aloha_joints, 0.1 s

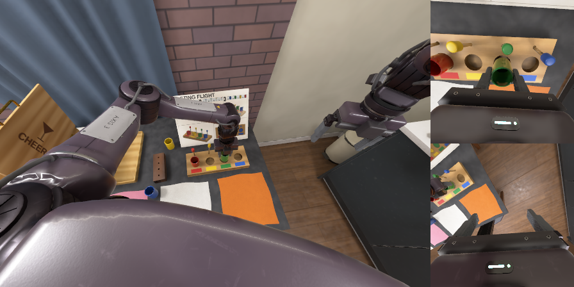R joints -28 135 37 115 -71 35 146, 438 -266 405, 0 0 -100, 0 -100 0, 110. L joints 80 15 -111 75 -64 -4 -7, 495 60 86, 1 0 -100, 36 -93 0, 45. Torso joints 852. Base. Camera 125 16 750, 53 14 -84, 25 -97 0
[1.397, 0.258, -1.943, 1.315, -1.123, -0.070, -0.126, 0.41, -0.493, 2.360, 0.653, 2.000, -1.247, 0.604, 2.548, 1.00, 0.852, 0.000, 0.000, 0.000]

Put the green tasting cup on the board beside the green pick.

[1.398, 0.262, -1.943, 1.320, -1.123, -0.071, -0.126, 0.36, -0.493, 2.360, 0.653, 2.000, -1.247, 0.604, 2.548, 1.00, 0.852, 0.000, 0.000, 0.000]
